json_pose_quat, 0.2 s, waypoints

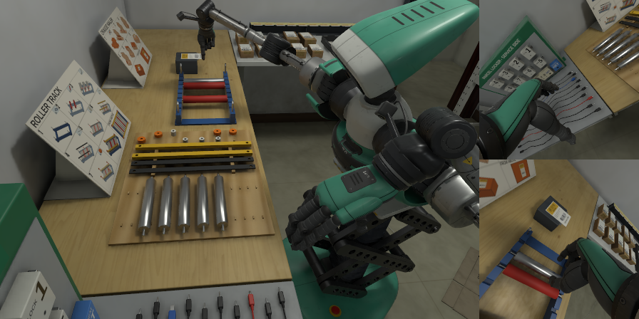R 414 -792 167, 3 18 -98, -17 -97 -18, 22, tips 15 21 124, 15 73 126, 6 43 74, -10 40 66, -22 39 59. L 419 344 302, 0 0 -100, -99 17 0, 96, tips 15 12 123, 21 -106 124, 4 -106 125, -13 -107 122, -28 -104 102. Base. Camera 665 630 710, -24 -75 -62, -96 27 4
{"right": {"position": [0.414, -0.792, 0.167], "rotation": [0.092, -0.992, 0.085, -0.007], "gripper": 0.022, "thumb": [0.015, 0.021, 0.124], "index": [0.015, 0.073, 0.126], "middle": [0.006, 0.043, 0.074], "ring": [-0.010, 0.040, 0.066], "little": [-0.022, 0.039, 0.059]}, "left": {"position": [0.419, 0.344, 0.302], "rotation": [0.001, -0.646, 0.763, 0.002], "gripper": 0.096, "thumb": [0.015, 0.012, 0.123], "index": [0.021, -0.106, 0.124], "middle": [0.004, -0.106, 0.125], "ring": [-0.013, -0.107, 0.122], "little": [-0.028, -0.104, 0.102]}, "base": [0.000, 0.000, 0.000]}

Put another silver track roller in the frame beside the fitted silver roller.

{"right": {"middle": [0.006, 0.044, 0.074], "little": [-0.021, 0.039, 0.060]}, "base": [-0.006, -0.006, 0.018]}
